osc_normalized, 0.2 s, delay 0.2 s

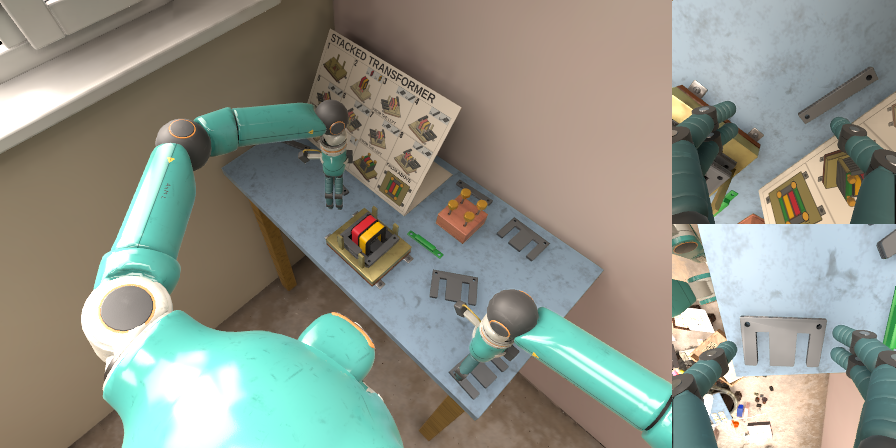R 329 -213 54, 0 0 -100, 96 -29 0, 91, tips 0 -54 146, 12 53 147, -12 53 147. L 554 241 63, -1 0 -100, 91 42 -1, 90, tips 0 54 146, 12 -53 147, -12 -53 147. Base. Camera 11 -130 916, 44 31 -84, 51 -86 -6

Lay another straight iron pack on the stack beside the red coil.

[0.000, 0.000, 0.000, 0.000, 0.000, 0.000, -0.44, 0.000, 0.000, 0.000, 0.000, 0.000, 0.000, 0.000, 0.000, 0.000, 0.096, 0.096, -0.025, -0.003, 0.005, 0.312, -0.42, 0.000, 0.000, 0.000, 0.000, 0.000, 0.000, 0.000, 0.000, 0.000, 0.000, 0.000, 0.000]
